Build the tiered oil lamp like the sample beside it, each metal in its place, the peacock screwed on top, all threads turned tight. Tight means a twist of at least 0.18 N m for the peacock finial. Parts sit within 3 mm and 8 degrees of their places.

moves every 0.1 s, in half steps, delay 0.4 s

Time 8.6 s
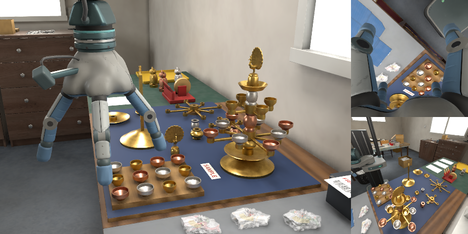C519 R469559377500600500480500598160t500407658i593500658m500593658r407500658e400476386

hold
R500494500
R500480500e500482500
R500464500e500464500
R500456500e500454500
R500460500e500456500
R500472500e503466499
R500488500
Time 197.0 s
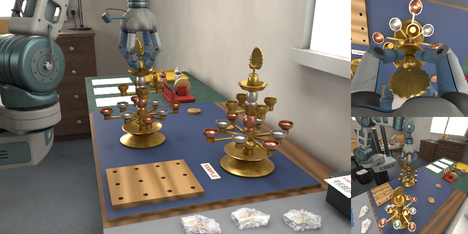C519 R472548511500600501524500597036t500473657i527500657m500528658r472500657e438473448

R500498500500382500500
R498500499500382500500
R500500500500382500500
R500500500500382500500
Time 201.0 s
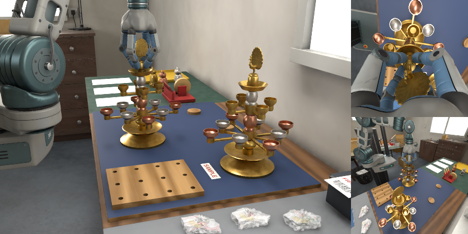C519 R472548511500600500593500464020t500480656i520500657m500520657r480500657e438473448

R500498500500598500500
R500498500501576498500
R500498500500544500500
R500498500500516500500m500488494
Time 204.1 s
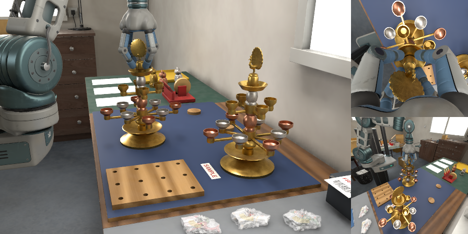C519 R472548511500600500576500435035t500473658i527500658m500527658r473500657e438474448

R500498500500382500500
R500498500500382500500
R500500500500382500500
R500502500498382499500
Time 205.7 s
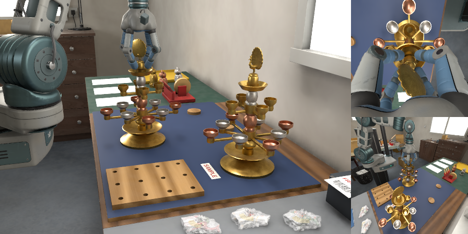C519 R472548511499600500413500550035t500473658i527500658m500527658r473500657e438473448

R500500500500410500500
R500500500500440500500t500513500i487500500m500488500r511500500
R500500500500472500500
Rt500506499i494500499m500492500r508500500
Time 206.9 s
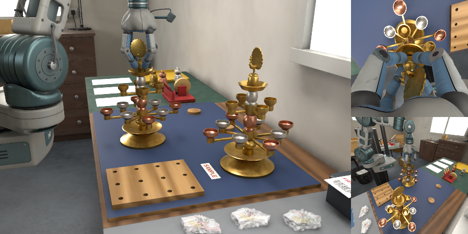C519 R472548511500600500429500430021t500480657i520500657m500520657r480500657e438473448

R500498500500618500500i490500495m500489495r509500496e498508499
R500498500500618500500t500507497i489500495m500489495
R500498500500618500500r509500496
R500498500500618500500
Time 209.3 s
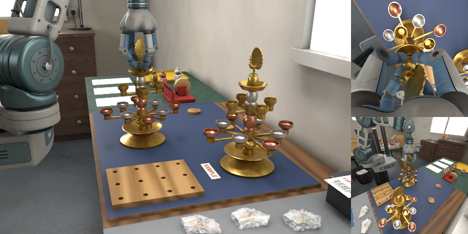C519 R472548511500600500551500414021t500481657i520500657m500520657r480500657e438474448

R500498500500528500500
Rt500505497i492499496m501491496r508499496
Rt500504498i493499497m501493497r506499497
Ri493499497m501493497
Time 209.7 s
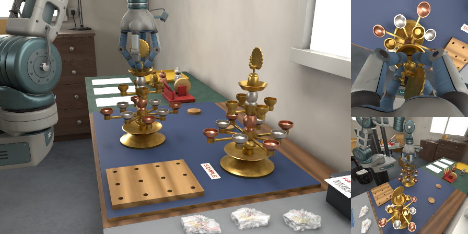C519 R472548511500600500487500401020t500481657i520500657m500520657r480500657e438475448

Rt500503499i495500498m501494498r504500498
Rt500501499i498500499m500498499r502500499
Rt500499500i501500500m500501500r499500500
Rt500497500i503500500m500503500r497500500
Rt500495500i505500500m500505500r495500500
Rt500495500i506500500m500505500r495500500
Rt500496500i504500500
hold
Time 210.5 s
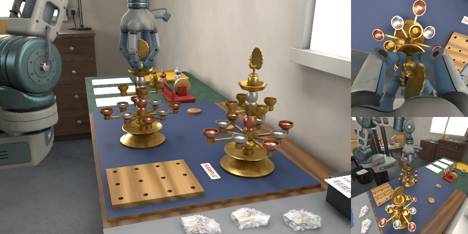C519 R472548511500600500475500403023t500479657i521500658m500521657r479500657e438475448

R500500500500494500500
R500500500500464500500
R500500500500430500500
R500500500500404500500
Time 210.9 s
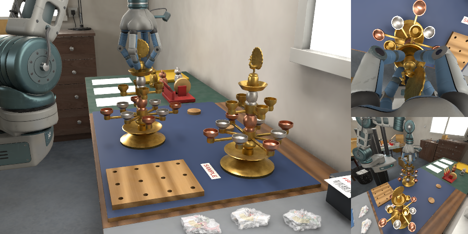C519 R472548511500600500475500403033t500474657i526500658m500526658r474500657e438475448

R501500498500390500500
R501500498500382500500
R500500500500380500500e498504499
R500500500500382500500
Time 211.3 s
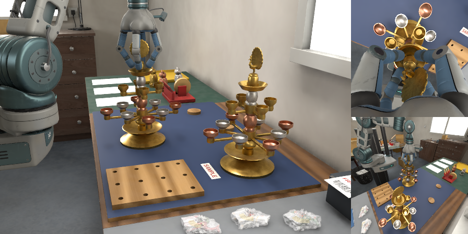C519 R472548511500600500493500400035t500473657i527500658m500527658r473500657e438474448

R498500499500382500500
R500500500500382500500
R500500500499382502500
R500500500500382500500
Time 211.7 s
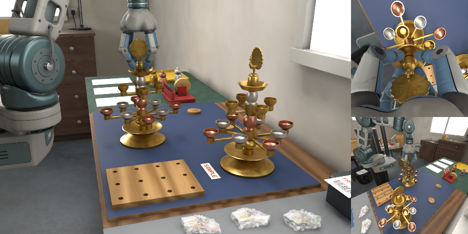C519 R472548511500600500567500426035t500473657i527500658m500527658r473500657e438474448

R500500500500382500500
R500500500500382500500
R500500500500382500500e501506503
R500500500500382500500
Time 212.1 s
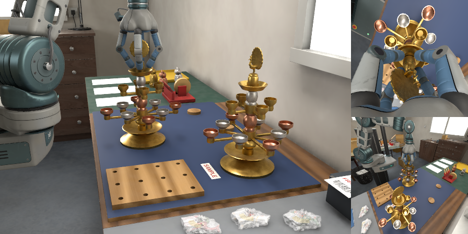C519 R472548511500600500599500513035t500473657i527500658m500527658r473500657e438473448

R498500499500382500500
R500500500500382500500
R502500501498382499500
R500498500500382500500
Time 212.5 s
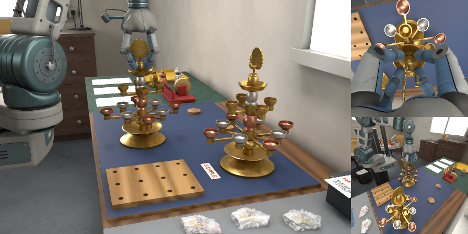C519 R472548511500600500554500584035t500473657i527500658m500527658r473500657e438473448

R500500500500382500500
R500500500500382500500
R500500500501382498500e497504501
R499500502501382498500
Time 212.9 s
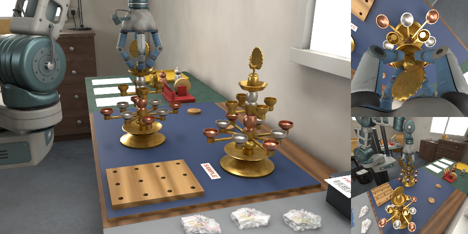C519 R472548511499600500471500596035t500473657i527500658m500527658r473500657e438473448

R498500499500382500500
R500500500500382500500
R500500500500386500500
R500500500500402500500
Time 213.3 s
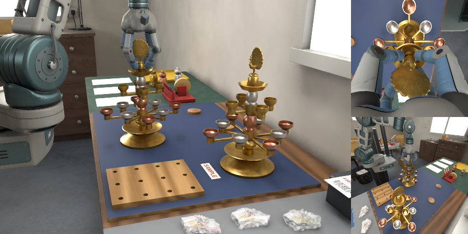C519 R472548511500600500409500541035t500473657i527500658m500527658r473500657e438473448

R500500500500422500500t500505500i494500500m500494500r505500500
R500500500500456500500t500511500i488500500m500488500r511500500
Rt500511500m500488500
R500500500501498498500t500500499i498500498m500498498r501500499
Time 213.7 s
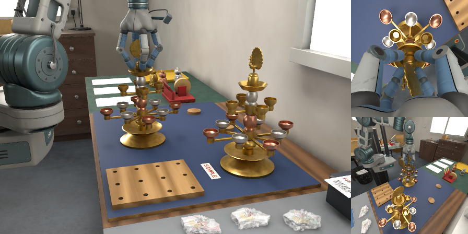C519 R472548511500600500409500458035t500473657i527500658m500527658r473500657e438472448

Rt500502497i493500495m500494495r504500496
Rt500505496i489500493m500489493r509500495
R500500500500506500500t500505497i490500495m500490495r507500496
R500498500500536500500i491500496m500491496
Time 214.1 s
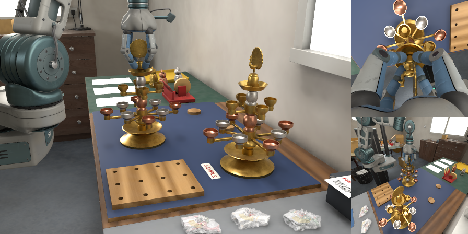C519 R472548511500600500430500428023t500479658i521500659m500521659r479500658e438472448

R500498500500572500500t500503499i493500497m500493497r505500498
R500498500500598500500e498508499
R500498500500610500500t500504498i491500496m500491496r507500497
R500498500500616500500t500505497i490500495m500490495r508500496
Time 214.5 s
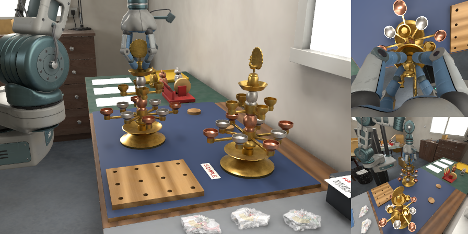C519 R472548511500600500430500428023t500479656i521500657m500521657r479500656e438472448

R500498500500618500500i489500495r509500496
R500498500500618500500t500505498
R500498500500618500500
R500498500500618500500
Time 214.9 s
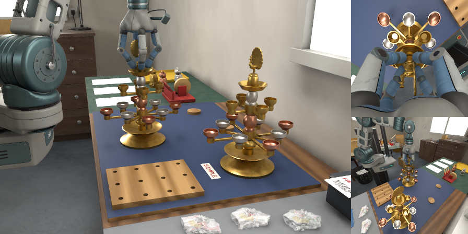C519 R472548511500600500403500475023t500479657i521500657m500521657r479500656e438473448

R500498500500620500500
R500498500500620500500e498510499
R500498500500618500500
R500498500500618500500
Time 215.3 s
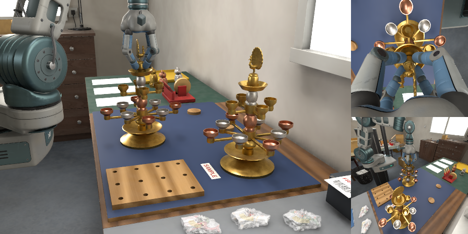C519 R472548511500600500424500565023t500479656i521500657m500521657r479500656e438473448

R502498501500618500500
R500498500500618500500
R500498500500618500500
R500498500500618500500
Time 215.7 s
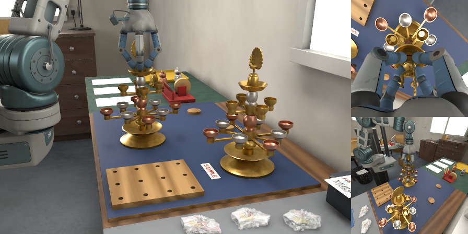C519 R472548511500600500501500600023t500479656i521500657m500521657r479500656e438474448

R500498500501618498500
R500498500501618498500
R500498500500618500500e498506499
R500498500500618500500
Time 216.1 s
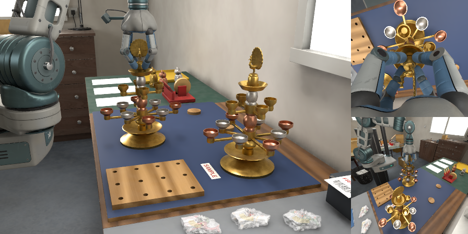C519 R472548511500600500577501564023t500479656i521500657m500521657r479500656e438474448

R500498500500620500500
R500498500500620500500
R500498500501618498500
R500498500501618498500
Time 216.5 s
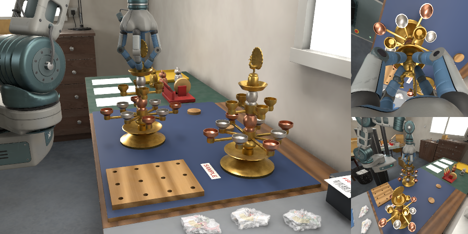C519 R472548511500600500600500495023t500479656i521500657m500521657r479500656e438474448

R500498500500614500500e498508499
R500498500500598500500
R500498500500578500500
R500498500500544500500
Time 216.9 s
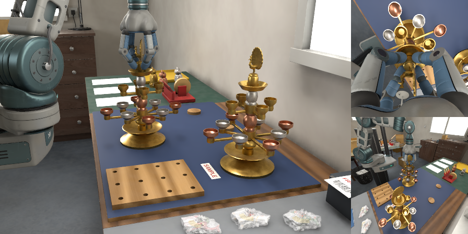C519 R472548511500600500551500414023t500479656i520500657m500521657r479500656e438474448

R500498500500516500500
Rt500504499i491499496m500492497r507499497
Rt500502499i493499497m500494498r505499498
Ri493499497r505499498
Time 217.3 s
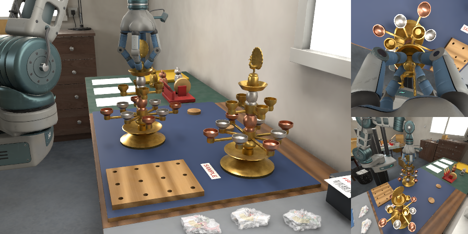C519 R472548511500600500488500401023t500479656i521500657m500521657r479500656e438475448

Rt500501500i496500499m500497499r503500499
Rt500501500i499500500m500500499r501500500
Rt500498500i502500500m500502500r498500500
Rt500497500i503500500m500503500r497500500
Ri503500499
Rt500498500i503500500m500502500
Rt500498500i503500500m500502500r498500500
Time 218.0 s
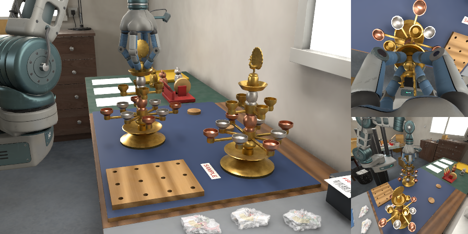C519 R472548511500600500476500403025t500478657i522500658m500522657r478500657e438475448

Rm500502500
R500500500500480500500t500498500r498500500
R500500500500446500500t500499501i501500500r498500501
R500500500500414500500m500501500
R500500500500396500500
R500500500500386500500
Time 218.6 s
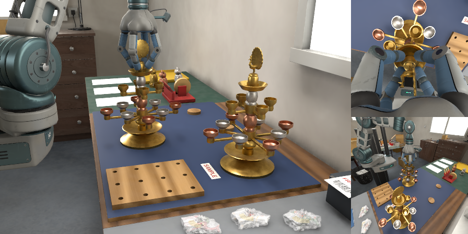C519 R472548511500600500476500403032t500474657i526500657m500526657r475500657e438475448

R500500500500382500500
R500500500500382500500e498504499
R501498498500382500500
R499500497500382500500
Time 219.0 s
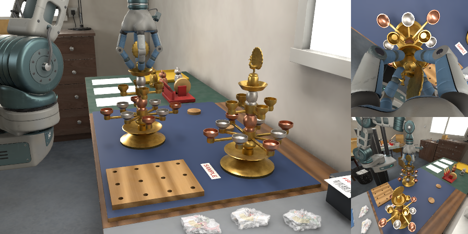C519 R472548511500600500530500405035t500473658i527500657m500527657r473500658e438474448

R500500500500382500500
R502500501500382500500
R500500500500382500500
R500500500500382500500
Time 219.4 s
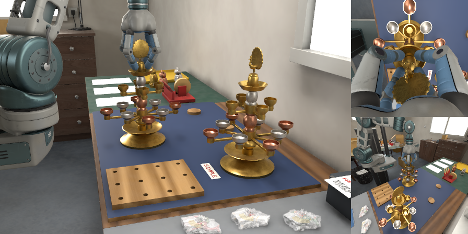C519 R472548511500600500587500451035t500473658i527500657m500527657r473500658e438474448

R499500502500382500500e501504503
R500500500498382499500
R500500500498382499500
R500500500500382500500
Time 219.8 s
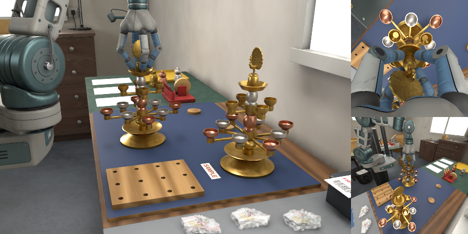C519 R472548511500600501590500544035t500473658i527500657m500527657r473500658e438473448

R500500500500382500500
R498498499500382500500
R499500502500382500500e501504503
R502500501500382500500
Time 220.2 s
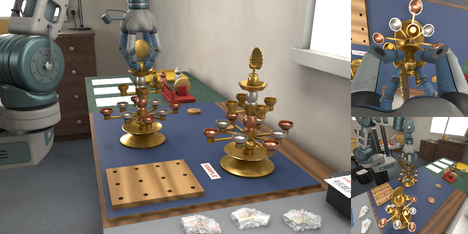C519 R472548511500600500535500594035t500473658i527500657m500527657r473500658e438473448

R501500498500382500500
R500500500500382500500
R499500502500382500500
R498500499501382498500
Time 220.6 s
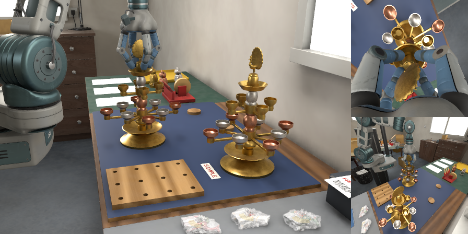C519 R472548511500600500452500587035t500473658i527500657m500527657r473500658e438473448

R498500499501382498500
R500500500500392500500
R502500501500410500500e501508503
R500500500500438500500t500512500i488500500m500488500r512500500
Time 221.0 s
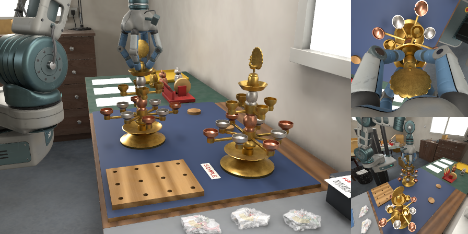C519 R472548511499600500400499509035t500473658i527500657m500527657r473500658e439473448

hold
R500500500500494500500t500503499i494500500m500494500r506500499
Rt500505496i493500496m500494496r506500496
Rt500511493i483500490m500484490r516500490
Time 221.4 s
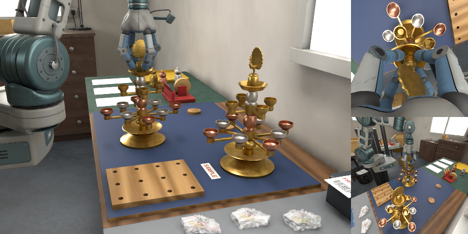C519 R472548511500600500418500443035t500473658i527500657m500527657r473500658e438473448

Rt500517490i475500484m500475484r525500485
R500498500500520500500
R500498500501554498500m500477486r523500486
R500498500501586498500t500515492
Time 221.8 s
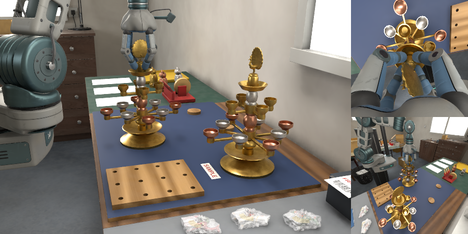C519 R472548511500600500431500428022t500479658i521500658m500521658r480500658e438473448

R500498500500606500500
R500496500500616500500
R500496500500618500500
R500496500500620500500
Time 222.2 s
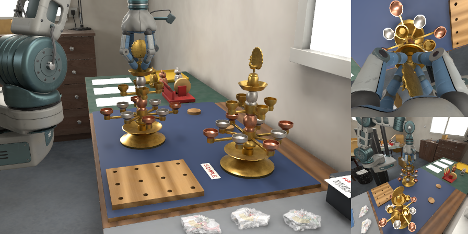C519 R472549511500600500419500441019t500481656i519500657m500519656r481500657e438473448

R500496500500620500500
R500496500500618500500e501506503
R500496500500618500500
R500496500500620500500
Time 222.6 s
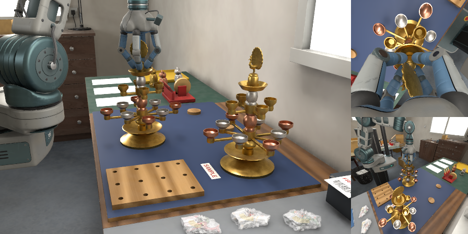C519 R472549511500600500400500507019t500481656i519500657m500519656r481500656e438473448

R500496500500620500500
R500496500500618500500
R500496500500618500500
R500496500500620500500e498506499
